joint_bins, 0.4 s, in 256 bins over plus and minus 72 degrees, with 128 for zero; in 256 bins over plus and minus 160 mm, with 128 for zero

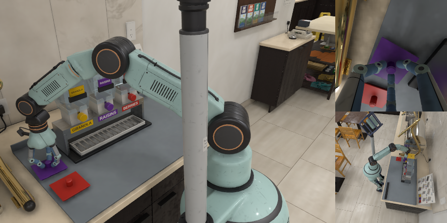R joints -32 52 71 -4 53 127, 524 337 40, 0 0 -100, -5 -100 0, 27, tips 0 -20 147, 19 11 147, -19 11 146. Torso joints 310. Base. Camera -340 590 698, 61 -63 -49, -71 -70 1

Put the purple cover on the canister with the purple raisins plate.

128 128 128 128 128 128 27 128 130 127 125 127 128 133 125 128 128 128 128 128
